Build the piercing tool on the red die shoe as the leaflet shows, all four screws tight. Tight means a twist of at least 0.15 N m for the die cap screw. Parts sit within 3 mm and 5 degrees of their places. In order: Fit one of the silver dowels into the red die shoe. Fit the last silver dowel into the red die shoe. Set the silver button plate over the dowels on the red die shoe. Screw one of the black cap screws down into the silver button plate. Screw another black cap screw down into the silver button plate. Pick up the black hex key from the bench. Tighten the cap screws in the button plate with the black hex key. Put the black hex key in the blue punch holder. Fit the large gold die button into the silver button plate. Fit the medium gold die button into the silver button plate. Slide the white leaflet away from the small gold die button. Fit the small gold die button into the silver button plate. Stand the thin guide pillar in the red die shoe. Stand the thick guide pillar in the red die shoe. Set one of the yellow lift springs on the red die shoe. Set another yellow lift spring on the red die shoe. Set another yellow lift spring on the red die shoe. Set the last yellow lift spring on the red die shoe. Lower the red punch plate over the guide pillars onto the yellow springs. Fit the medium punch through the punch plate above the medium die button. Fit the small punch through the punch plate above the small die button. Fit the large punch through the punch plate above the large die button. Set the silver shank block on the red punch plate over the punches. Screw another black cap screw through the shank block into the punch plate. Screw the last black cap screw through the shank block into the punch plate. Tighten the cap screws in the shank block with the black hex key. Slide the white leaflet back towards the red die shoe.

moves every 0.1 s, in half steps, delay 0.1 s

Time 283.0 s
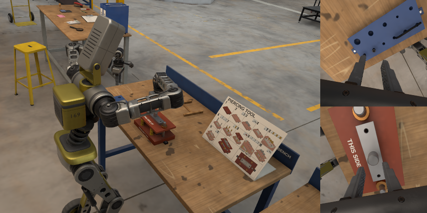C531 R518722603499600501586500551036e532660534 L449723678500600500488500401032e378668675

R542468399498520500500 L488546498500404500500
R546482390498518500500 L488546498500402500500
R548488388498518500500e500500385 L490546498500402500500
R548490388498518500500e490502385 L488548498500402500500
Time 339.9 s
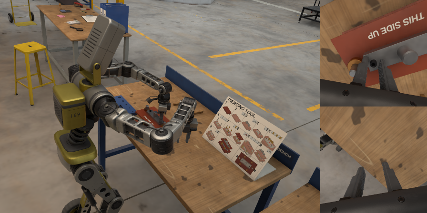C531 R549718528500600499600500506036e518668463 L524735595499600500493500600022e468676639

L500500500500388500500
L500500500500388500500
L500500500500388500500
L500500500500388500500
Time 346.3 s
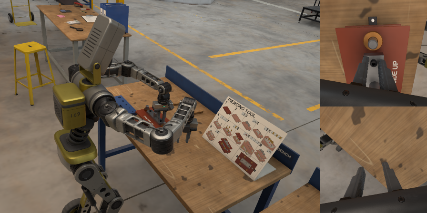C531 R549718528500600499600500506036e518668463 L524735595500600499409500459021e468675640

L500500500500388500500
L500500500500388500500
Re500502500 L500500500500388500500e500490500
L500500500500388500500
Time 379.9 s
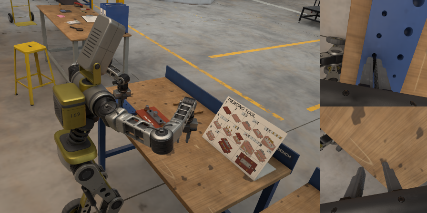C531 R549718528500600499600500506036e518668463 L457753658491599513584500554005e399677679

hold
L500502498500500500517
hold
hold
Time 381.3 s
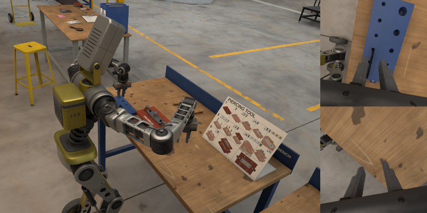C531 R549718528500600499600500506036e518669463 L457734658492599514584500554022e396671679

hold
hold
hold
hold
B501500499
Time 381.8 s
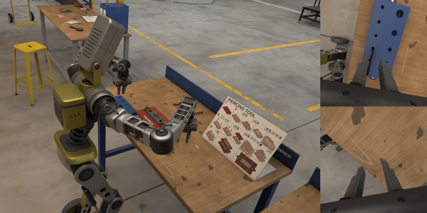C531 R549718528500600499600500506036e518669463 L457730658491599513584500554022e396670679

B510500494
B524500485
B538499477
B543499474
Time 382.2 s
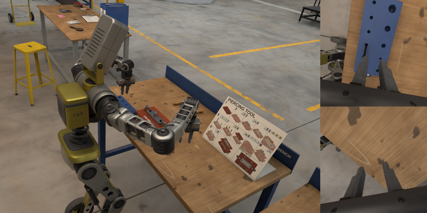C531 R554718527500600500600500503036e520669463 L466730660492599514586500552022e402670682

B538499477
B524500485
B508500493
B498500492
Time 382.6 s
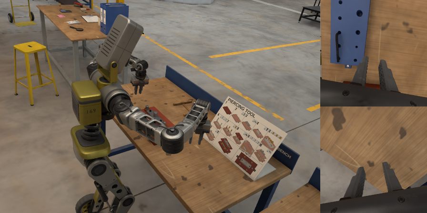C531 R565718527500600499600500497036e528669465 L485730665492599514589500546022e425670691

B497500482
R500500498 B499500470
R502502498 B500500459
L502500498 B500500449
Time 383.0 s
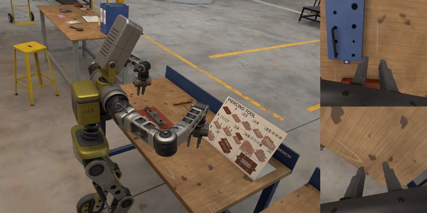C531 R561718518500600499599500490036e522669460 L491730661494599515591500540022e431670692

B500500441
B501500435
R500500500 B501500430
L500500500500502500500 B500500426
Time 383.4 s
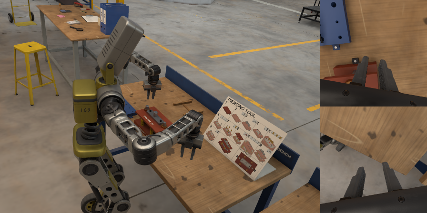C531 R551718496500600499596500471036e503669447 L509730650496599516597500522022e455669691

R498500498 B500500424
B500500424
R500500500 B500500426
B500500429
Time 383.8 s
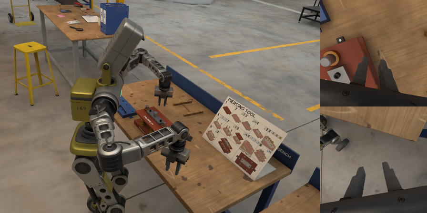C531 R532718471500600500586500450036e474669435 L527730631500599516600500498022e485669684

L500500500 B500500433
B500500439
B500500447
B500500456
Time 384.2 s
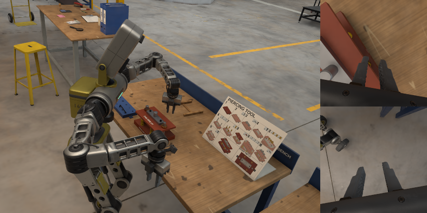C531 R512718454500600500575500433036e447669431 L540730612503599516598500478022e509669672

R502500502 B500500466
L500500502 B500500477
B500500488
R502500500 L500500502500498500500
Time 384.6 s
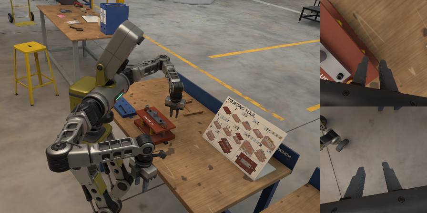C531 R502718448500600500568500427036e432669431 L544730602505599515595500469022e521670663

hold
hold
hold
hold
L513500506505510495528
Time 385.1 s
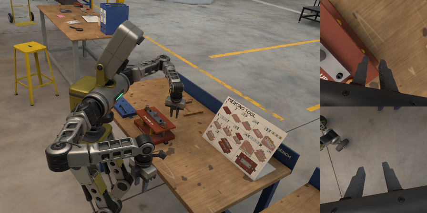C531 R502718448500600500568500427036e432669431 L544730602505599515595500470022e521670663

L532498513508524487500
L555496521512542478500
L577494528515556468500
L592492531515568458500
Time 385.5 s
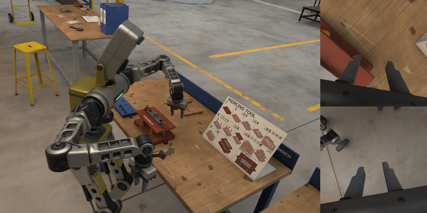C531 R502718448500600500568500427036e432669431 L551730605517597519588493453050e521670664

L603490530510576451500
L605488529502580448500
L601488526496580447500
L586488520491572454500
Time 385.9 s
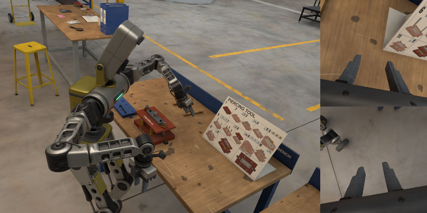C531 R502718448500600500568500427036e432669431 L573728611557582504543474414050e509674673

L572490515488564462500
L561490514485554467500
L541492510487534478500
L523492506492518489500
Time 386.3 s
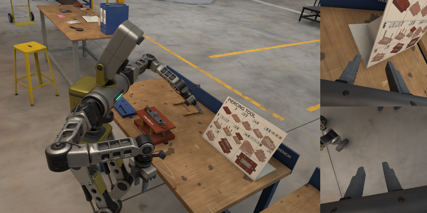C531 R502718448500600500568500427036e432669431 L589726615571561465488462408050e497677680

L516496502493514493500
L514498502493514493500
L515498504495514493500
L515496504495514493500
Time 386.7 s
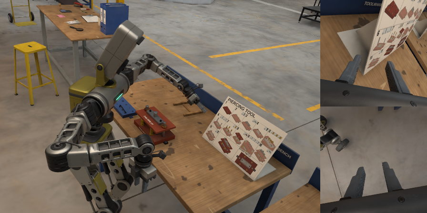C531 R502718448500600500568500427036e432669431 L594725616570553452474457413050e497677680

L515496504495514493500
L515498504495514493500
L514498504495514493500
L514496502493514493500
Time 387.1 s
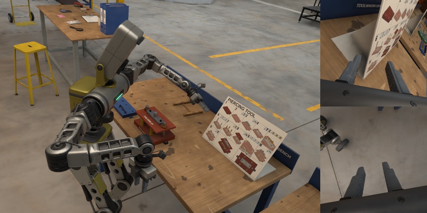C531 R502718448500600500568500427036e432669431 L597724617567548443463456418050e499677679

L516496502493516491500
L523496506489522490500
L533494507484532487500
L539490508480540485500
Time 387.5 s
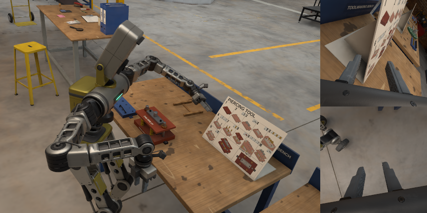C531 R502718448500600500568500427036e432669431 L601724618561540432450454427050e503679677

L535488510480536487500
L525492508483526489500
L513496506491516494500
L506498503
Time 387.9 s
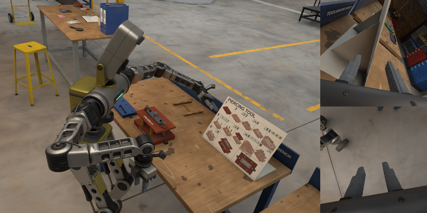C531 R502718448500600499568500427036e432669431 L609722620544524414429451450050e516685667

hold
hold
L504504485
L511508467
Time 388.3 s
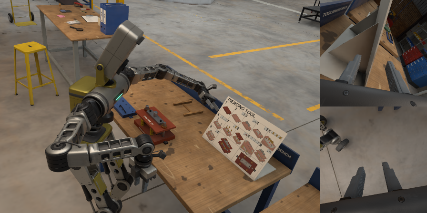C531 R502718448500600499568500427036e432669431 L609721620542523412427450453050e518686665

L517510458498500500500
L519510458
L518510462
L515510468
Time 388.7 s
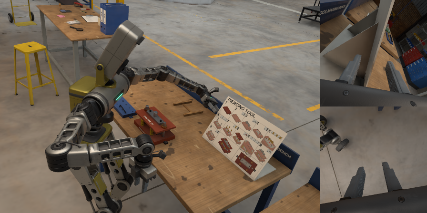C531 R502718448500600499568500427036e432669431 L612723612542522412427450453050e521688662

L509506481
hold
hold
L500500502500500500460
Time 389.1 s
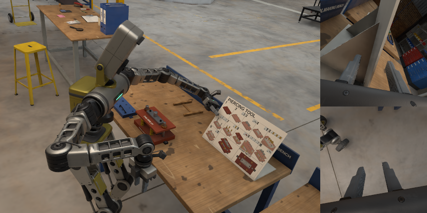C531 R502718448500600499568500427036e432669431 L615725607542522412427450453050e523689659

L500500500500500500460
L500500500500500500461
hold
hold
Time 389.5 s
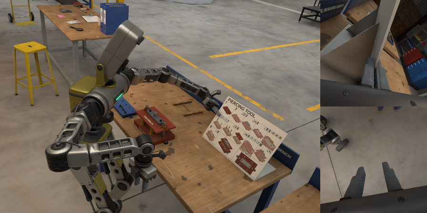C531 R502718448500600500568500427036e432669431 L615725607542522412427450453003e523689659

hold
L490498515
L479496533
L470496546
L468496550
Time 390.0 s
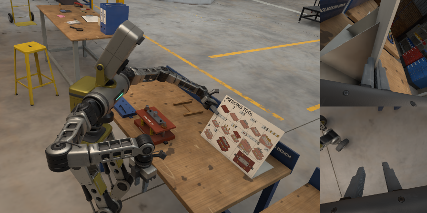C531 R502718448500600500568500427036e432669431 L612725612542523412428450453003e521689662

L468496552
L465496553
L465498553
L466498551
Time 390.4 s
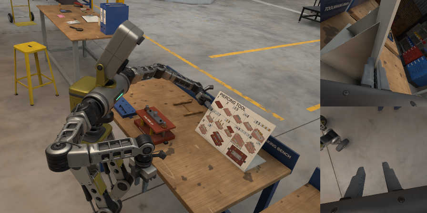C531 R502718448500600500568500427036e432669431 L604724624542523412428450452003e514687669

L468498552
L468498552
L471500544
L476500535
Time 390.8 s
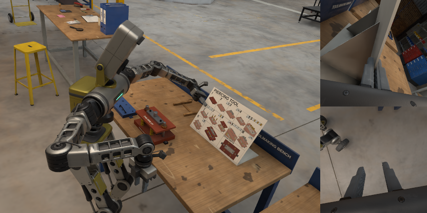C531 R502718448500600500568500427036e432669431 L597725635542523412428450452003e508685673

L489502519
L497502506498500498540
L500502500500500498540
L500500500498498498533
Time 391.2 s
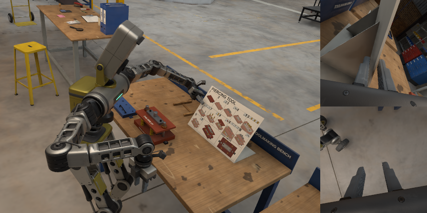C531 R502718448500600500568500427036e432669431 L594725639542523412427450453033e506684675

hold
L500500500500500500500
hold
hold
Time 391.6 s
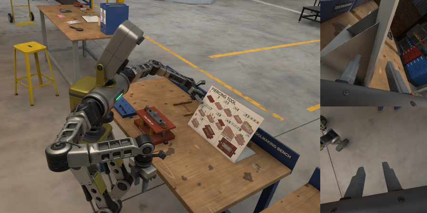C531 R502718448500600500568500427036e432669431 L594725639543522412427451452050e505684675

L491496517
L482492536
L473486554
L465482565
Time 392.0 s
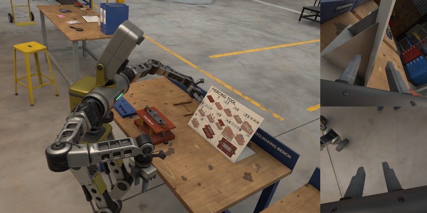C531 R502718448500600500568500427036e432669431 L592723644543522412427451452050e504684676

L454474564
L441466553
L432460544
L427456539
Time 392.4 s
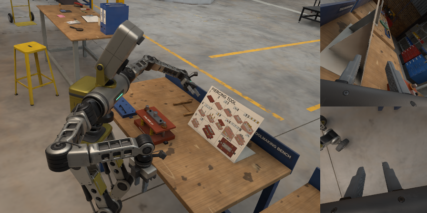C531 R502718448500600500568500427036e432669431 L580717657543522412428451452050e496679680

L427456537e432468522
L432458536
L445468528
L463478518
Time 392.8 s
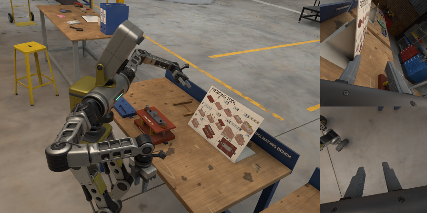C531 R502718448500600499568500427036e432669431 L565707666543522413428451452050e481672685

L483488507
hold
hold
hold
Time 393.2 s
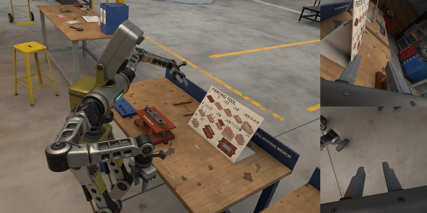C531 R502718448500600500568500427036e432669431 L561705667543522412427450452050e477670685

hold
hold
hold
hold
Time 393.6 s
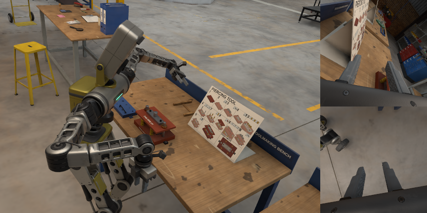C531 R502718448500600499568500427036e432669431 L562705667543522412427450452050e477670685

hold
hold
hold
hold
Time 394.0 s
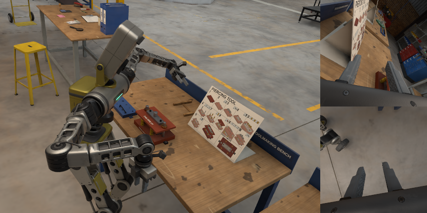C531 R502718448500600499568500427036e432669431 L562705667543522412427450452050e477670685

done
